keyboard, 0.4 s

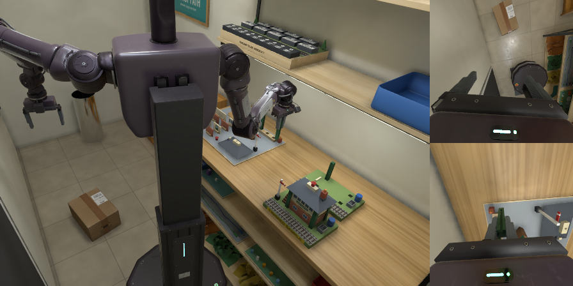R 373 813 1276, 0 100 1, -82 0 -58, 15. L -690 733 1090, 0 100 0, 95 0 31, 110. Base. Camera 941, 3 59 81, 100 -5 0

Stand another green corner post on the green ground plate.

R> d33 r1 s84 x15
